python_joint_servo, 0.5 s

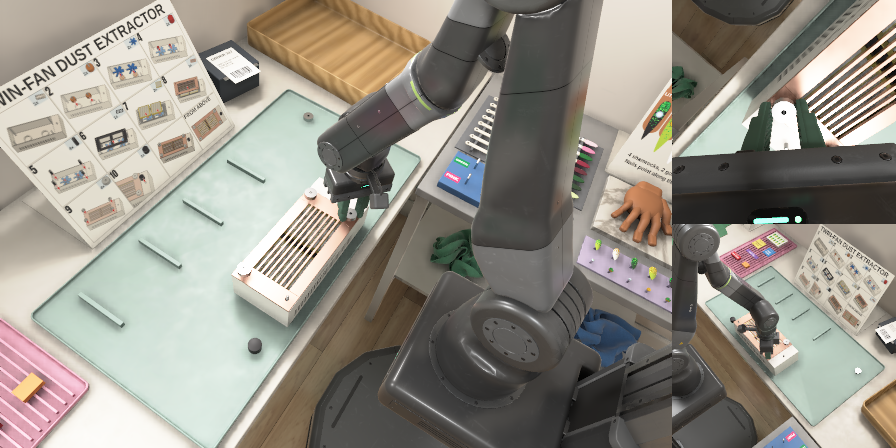R joints 10 33 117 0 31 -150, 373 -119 99, -1 0 -100, 63 77 0, 24. Torso joints 470. Base. Camera 205 380 790, 21 -54 -82, -85 -51 12
arm.servo_j([0.166, 0.571, 2.042, 0.002, 0.533, -2.625])
arm.gripper.move(0.024)
torso.move(0.470)
base.move(0.000, 0.000, 0.000)

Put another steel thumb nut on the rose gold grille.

arm.servo_j([0.162, 0.582, 2.052, -0.008, 0.504, -2.230])
arm.gripper.move(0.009)
